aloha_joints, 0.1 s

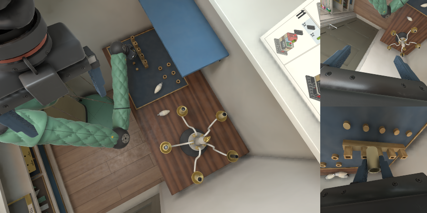R joints 37 11 -81 110 19 -79 44, 517 254 136, 34 37 -86, -70 72 3, 28. L joints 124 1 -71 90 126 -89 43, 464 -316 932, -6 -28 -96, 83 51 -20, 110. Torso joints 916. Base. Camera 601 -400 1215, 5 24 -97, 99 -11 2
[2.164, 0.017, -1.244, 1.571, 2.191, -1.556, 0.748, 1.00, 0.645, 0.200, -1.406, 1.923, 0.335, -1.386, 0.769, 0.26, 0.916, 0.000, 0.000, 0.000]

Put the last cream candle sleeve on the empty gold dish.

[2.165, 0.017, -1.244, 1.571, 2.192, -1.557, 0.748, 1.00, 0.662, 0.287, -1.352, 1.993, 0.397, -1.392, 0.766, 0.22, 0.916, 0.000, 0.000, 0.000]
